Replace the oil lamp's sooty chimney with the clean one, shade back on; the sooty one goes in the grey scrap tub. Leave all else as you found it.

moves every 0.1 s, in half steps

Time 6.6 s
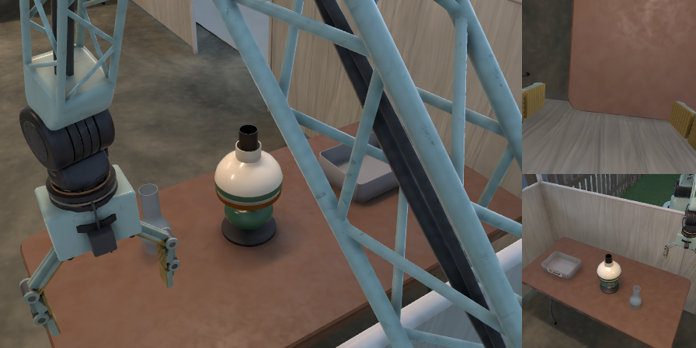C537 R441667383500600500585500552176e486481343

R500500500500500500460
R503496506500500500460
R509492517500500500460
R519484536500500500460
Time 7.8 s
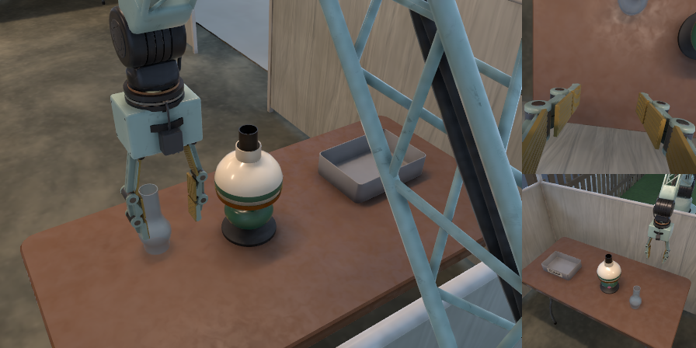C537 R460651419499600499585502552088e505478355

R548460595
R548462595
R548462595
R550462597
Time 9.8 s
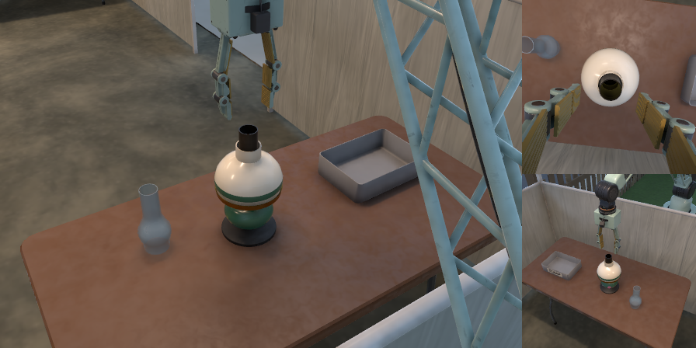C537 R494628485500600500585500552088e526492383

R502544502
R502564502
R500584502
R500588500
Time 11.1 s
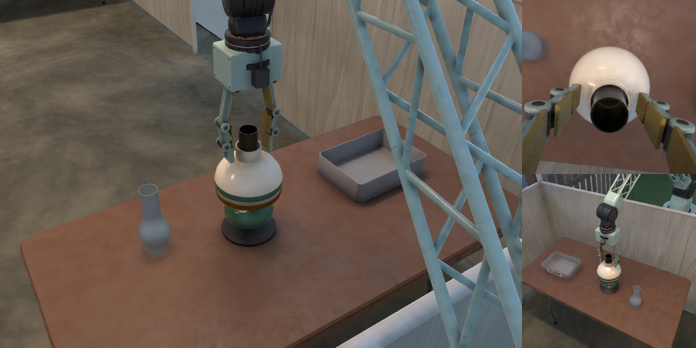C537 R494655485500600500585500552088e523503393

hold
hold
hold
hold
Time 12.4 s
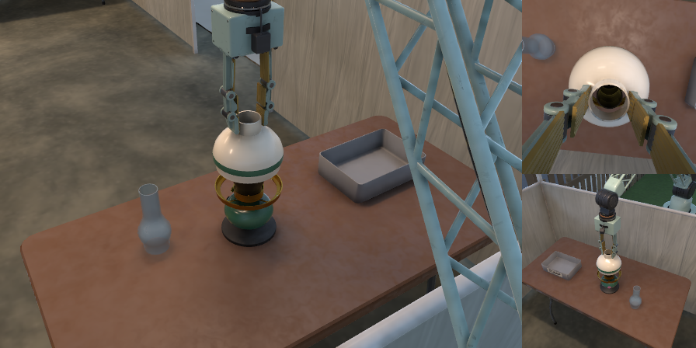C537 R494634485500600500585500552057e526494385

R498386482
R493396461
R491410443
R487436419
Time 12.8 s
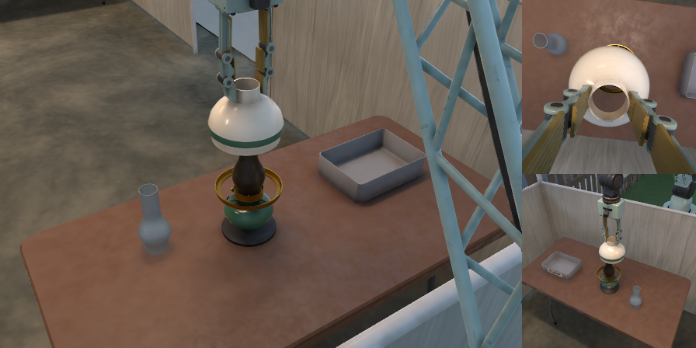C537 R493615479500600501585500552057e528483373

R485462402
R483494396
R485518400
R486552414
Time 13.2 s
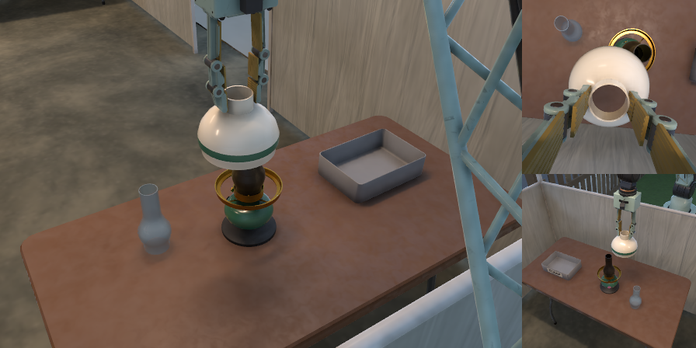C537 R490610457500600502585499552057e528472357

R488576427
R491596445
R494602457
R497608468
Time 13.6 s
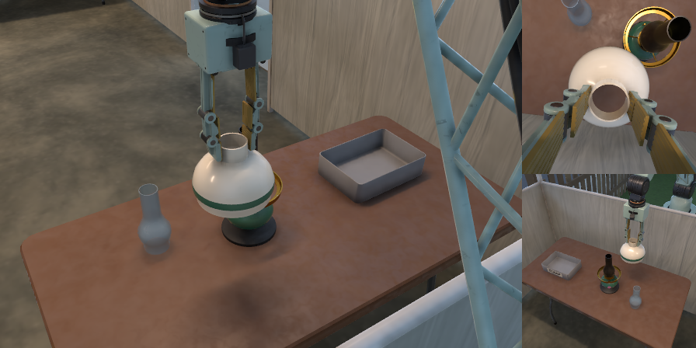C537 R488630444500600501585500552057e525473357

R498608474
R498610482
R497610486
R497612490
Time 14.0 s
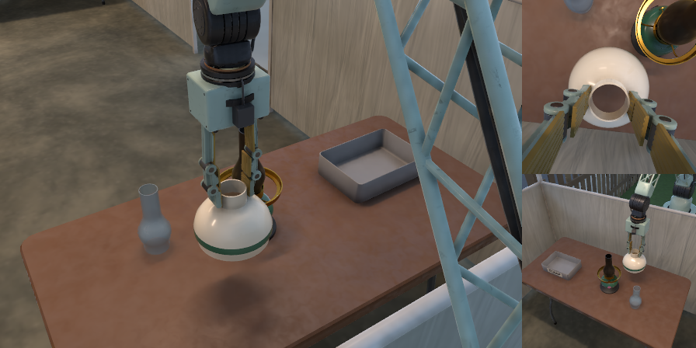C537 R487654440500600500585500552057e519481368

R499610492
R500600496
R500588496
R500562498
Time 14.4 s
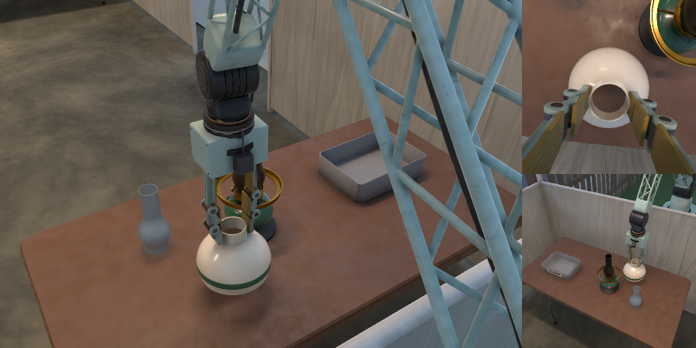C537 R487676439500600500585500552057e514493379

R500536498
R500512500
R500502500
hold
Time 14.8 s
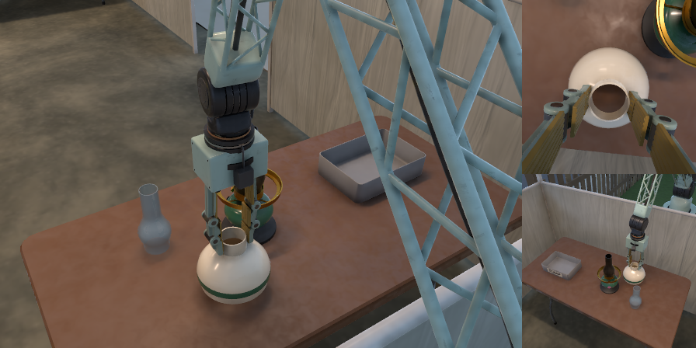C537 R487681439500600500585500552057e512496382

hold
R500506498504500500500
R500514498506500503500
R500522498506500503500
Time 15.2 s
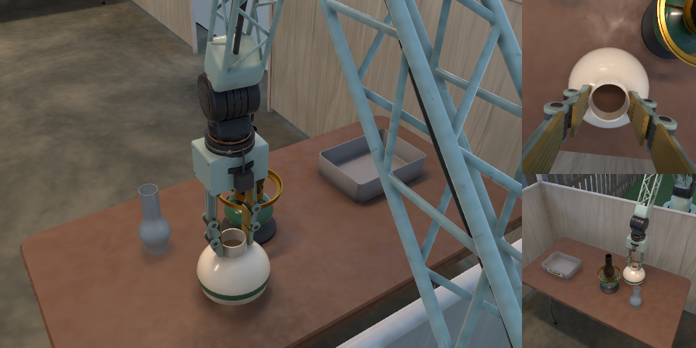C537 R487683438499600502585500552057e512496382

R500522500
R500518500
R500512500
hold
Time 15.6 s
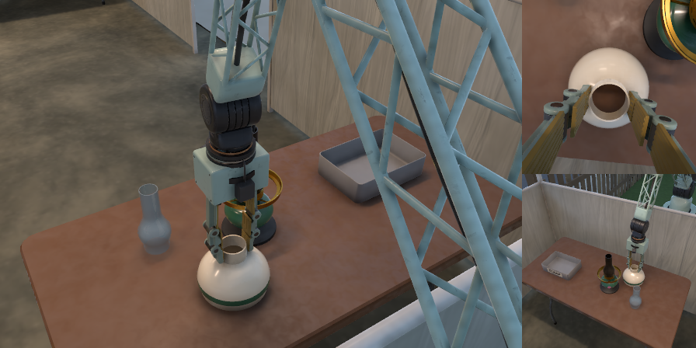C537 R487687438499600503585499552057e511499384

R500502500
R500500500
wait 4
R500502500
hold
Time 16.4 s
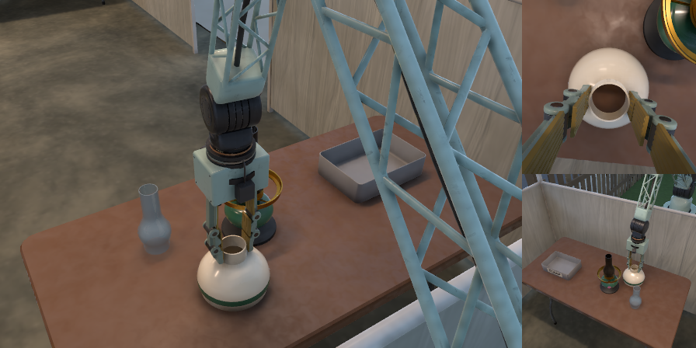C537 R487687438499600503585499552057e511499384

hold
R500504500500500500530
hold
hold
hold
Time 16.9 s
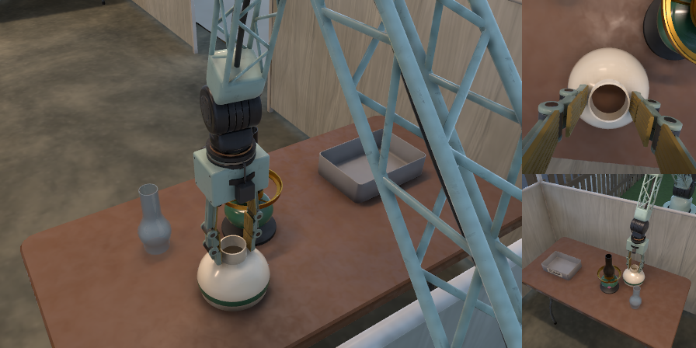C537 R487688438499600503585499552074e511499385

hold
hold
R500494500
R500482500
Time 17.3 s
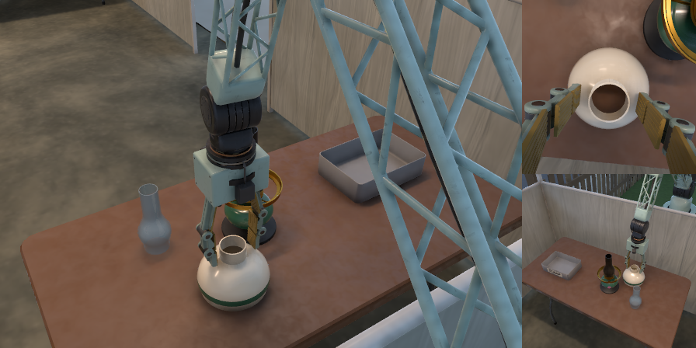C537 R487688438499600503585499552088e511499385

R500460500
R500434500
R502412504498500500500
R501400510
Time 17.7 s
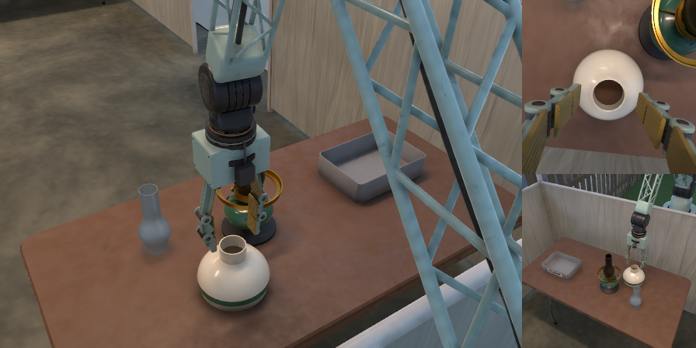C537 R487677438499600504585499552088e514491377

R502396522
R505396535496500498500
R508402549
R510412563
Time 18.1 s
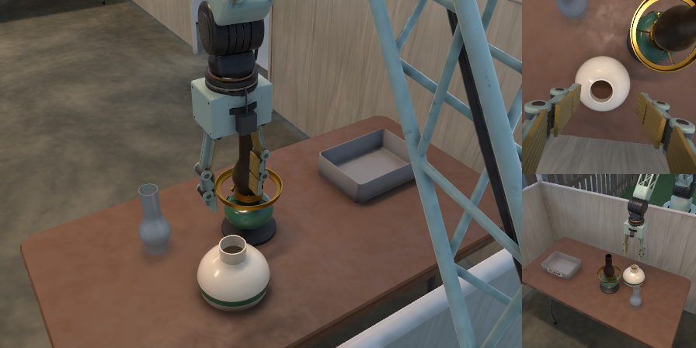C537 R488655444499600503585499552088e520482369

R513422575
R512434589
R513448598
R517460604498500498500
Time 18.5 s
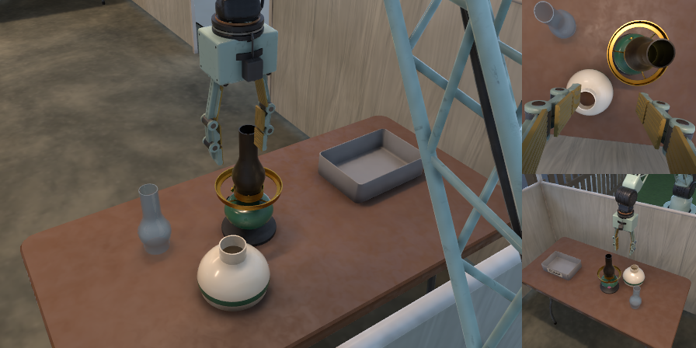C537 R490639460499600501585500552088e524483372

R517472602
R514482594
R511490575
R508500551502502500500
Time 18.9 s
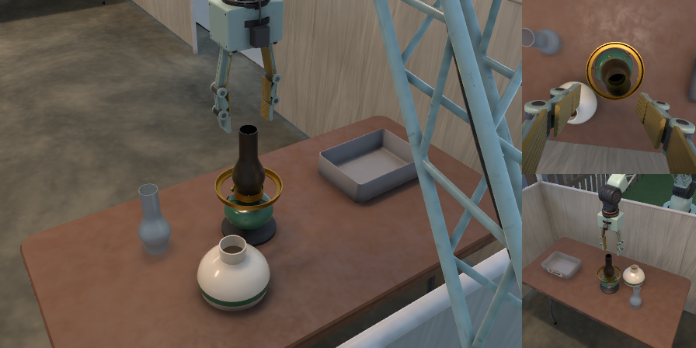C537 R494633482500600499585501552088e526492383

R504504528
hold
hold
R502500500
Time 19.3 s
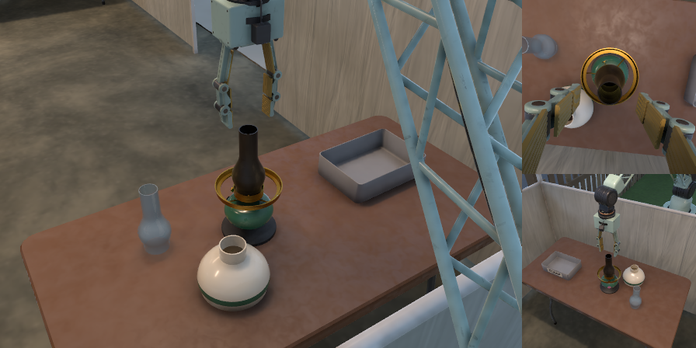C537 R494633485500600499586501552088e526495386

hold
hold
hold
R500498500
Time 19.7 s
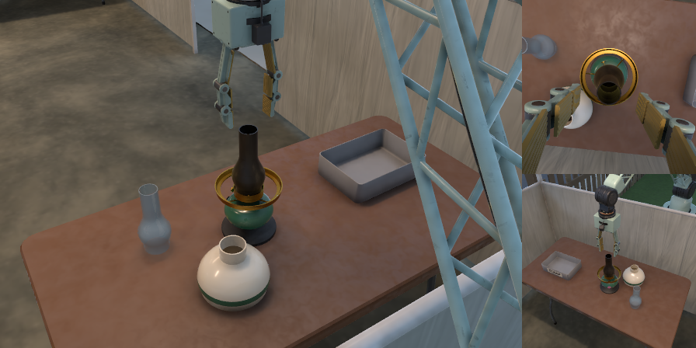C537 R494633485500600500586500552088e526494385

hold
hold
hold
R500508500
R500520500
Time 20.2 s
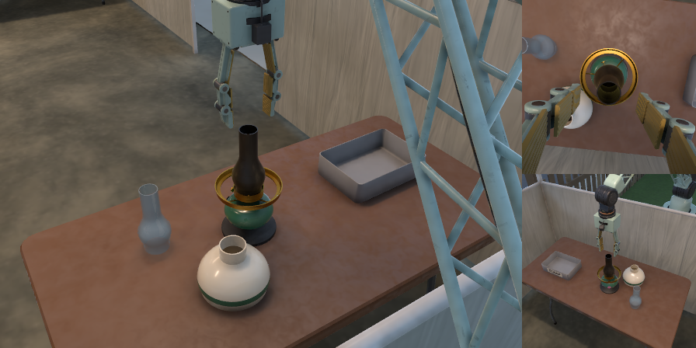C537 R494633485500600500586500552088e526494385

R498540502
R498552502
R500554500
R502546500
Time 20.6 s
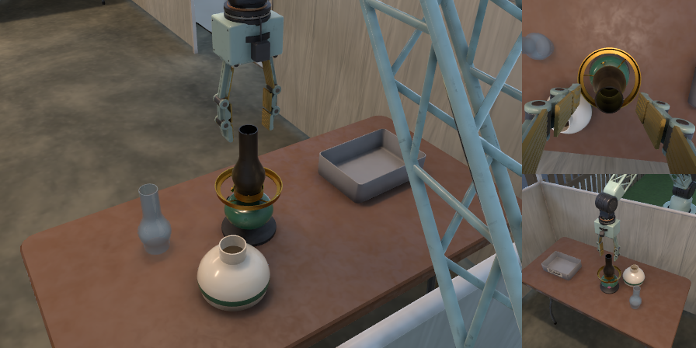C537 R494643485500600499586500552088e525498389

R500532500
R500522500
R500512498
hold
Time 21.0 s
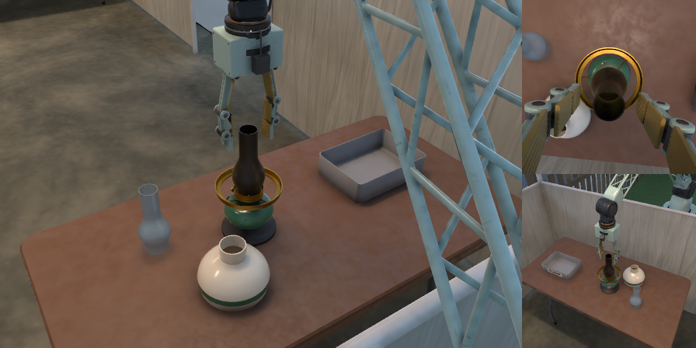C537 R494648485500600500586500552088e524500391

hold
hold
R500500502500500500460
R500500502500500500460
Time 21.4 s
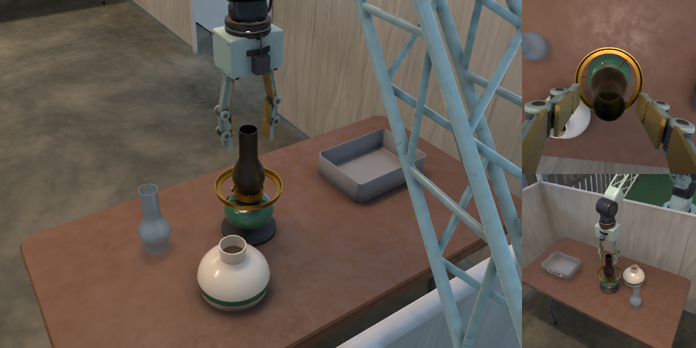C537 R494648486500600500586500552088e524500390

R500500500500500500460
hold
R500500500500500500460
R500500500500500500466
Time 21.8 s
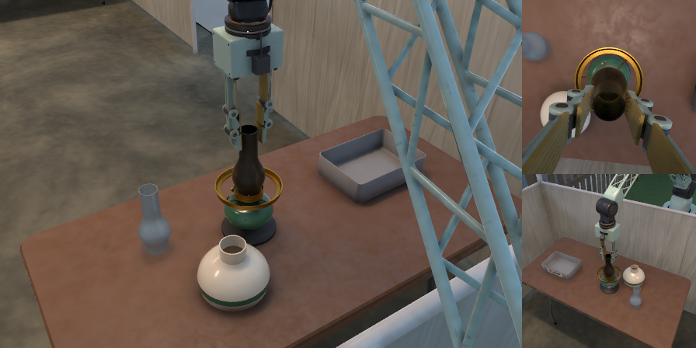C537 R494648485500600500586500552043e524500390

hold
hold
R500498500
R500490500
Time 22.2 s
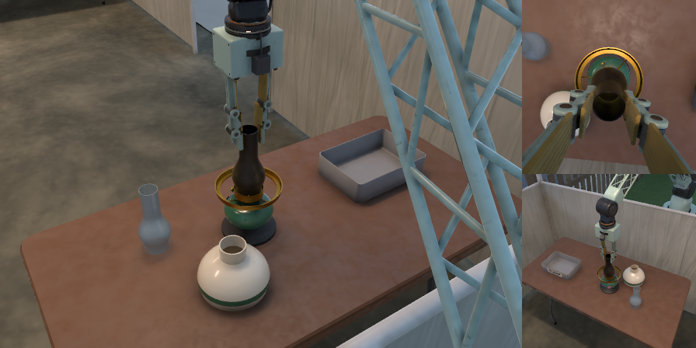C537 R494648485500600500586500552042e524500390

R500476500
R500458500
R504446502
R517450512
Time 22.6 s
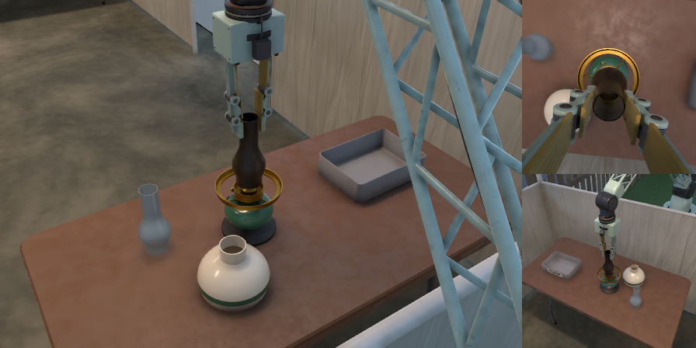C537 R495639486500600500586500552042e525497388

R536464523
R559486541
R576498551
R585510560
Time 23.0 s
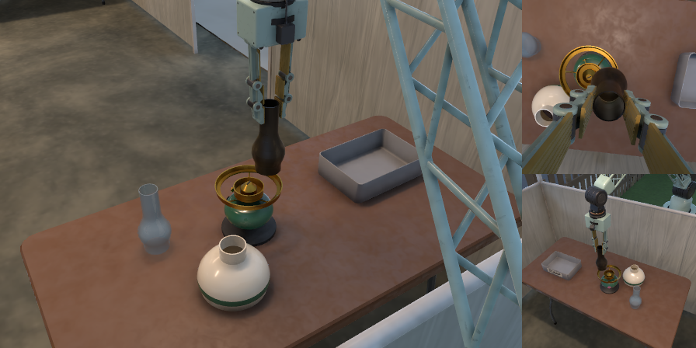C537 R506636493500600499586501552042e531499391

R589514560
R589520560
R589522560
R587524560
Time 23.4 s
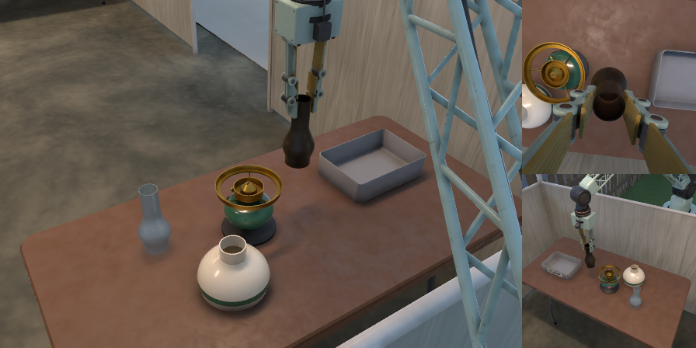C537 R527640508499600499586502552042e541507400

R587526560
R587528560
R587528558
R587528560
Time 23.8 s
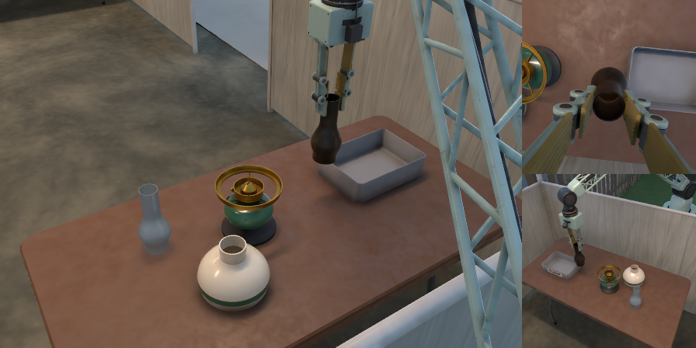C537 R546646520499600498586502552042e551518410

R587528560
R587528560
R585528558
R578524553
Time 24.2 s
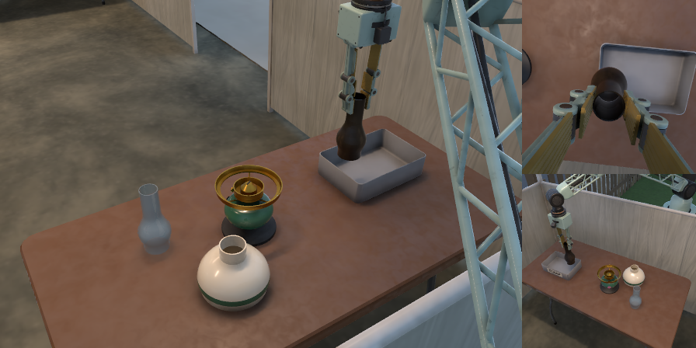C537 R564652532499600498586502552042e561533419

R568522546
R547514534
R528510521
R511504509
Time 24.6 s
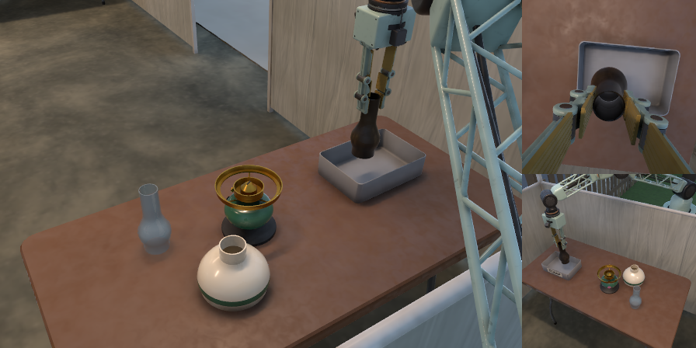C537 R573655539499600499586501552042e568544424

hold
hold
hold
R500508500
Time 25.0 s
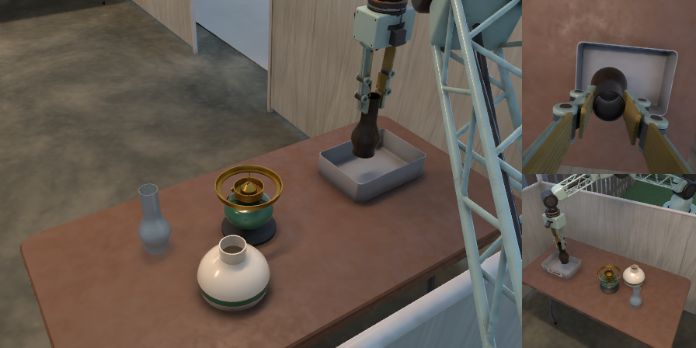C537 R573655539500600500586500552042e567543424

R500520500
R500542500
R500556500
R500568500
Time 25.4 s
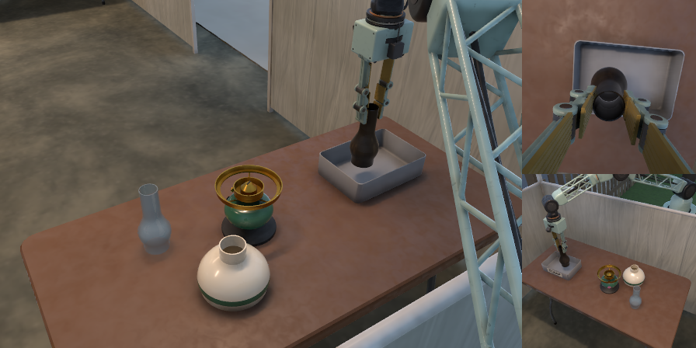C537 R573665539500600500586500552042e568547425

R500568500
R500556500
R500538500
R500522500
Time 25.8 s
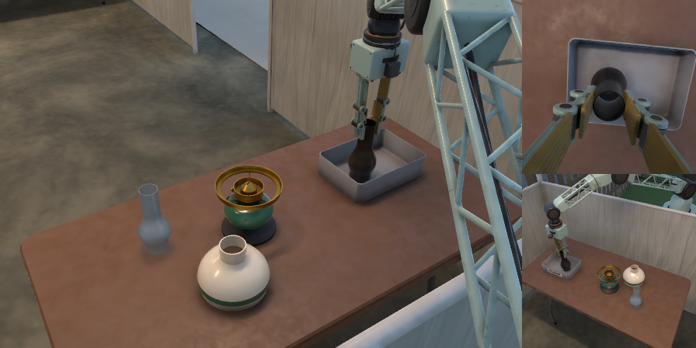C537 R573675539500600500586500552042e568552427

R500516500
R500508500
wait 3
R500502500500500500532
hold
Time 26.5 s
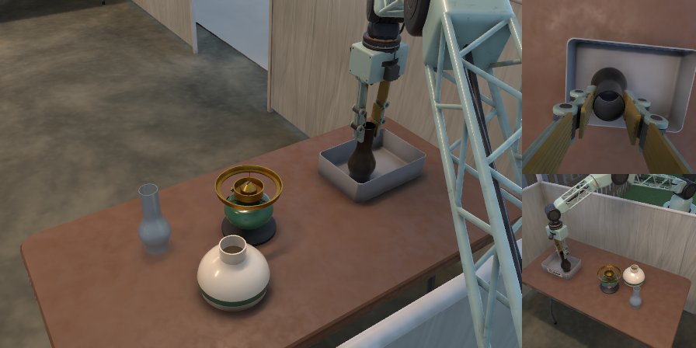C537 R573677539500600500586500552042e568553428

hold
hold
hold
hold
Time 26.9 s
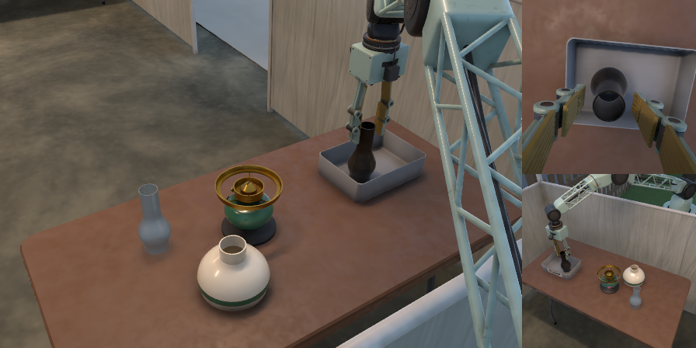C537 R573677539500600500586500552074e568553428

R500498500
R500488500
R500472498
R500448498
